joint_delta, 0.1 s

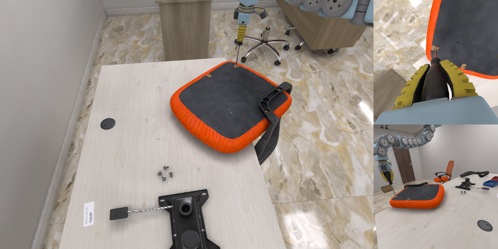R joints 18 24 -8 5 -5 -30 -51, 798 -69 240, 0 0 -100, -75 66 0, 18. Torso joints 428. Base. Camera -20 592 854, 57 -25 -78, -43 -90 -2

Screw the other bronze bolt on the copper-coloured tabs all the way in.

R467493522512510492653486 B500500500
